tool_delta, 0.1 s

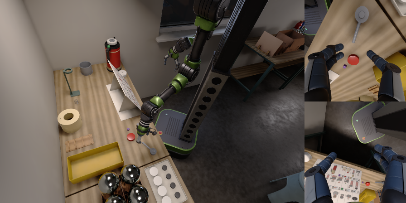R 235 776 1098, 0 100 0, 79 0 -61, 92, tips 0 -55 146, 12 54 147, -12 54 147. L 41 931 522, 6 100 6, -48 8 -88, 56, tips 0 37 145, 12 -36 147, -12 -35 147. Base. Camera 1041, 8 74 67, 99 -11 0

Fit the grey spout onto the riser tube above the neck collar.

R500500500500500500501t500500500i500500500m500500500 L560508528495498490501t500500500i500500500m500500500
